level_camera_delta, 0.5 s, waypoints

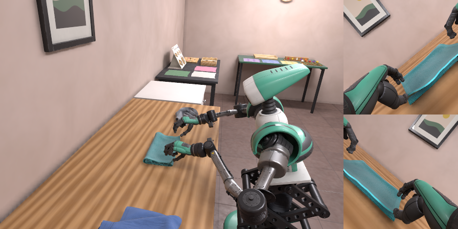R 65 686 1353, -57 82 -6, -81 -58 -8, 32, tips 15 23 124, 24 70 125, 6 70 125, -10 40 66, -21 39 60. L 21 684 1089, -52 82 23, 75 57 -33, 32, tips 15 -23 124, 24 -71 125, 6 -71 125, -10 -40 66, -21 -39 59. Base. Camera 1540, 1 39 92, 100 -3 0

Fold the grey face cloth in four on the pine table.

R508497504500500500514t500491500i500509500m500509500r500500499l500500500 L506495494500500500514t500509500i500492500m500492500r500500500l500500499 B500500500
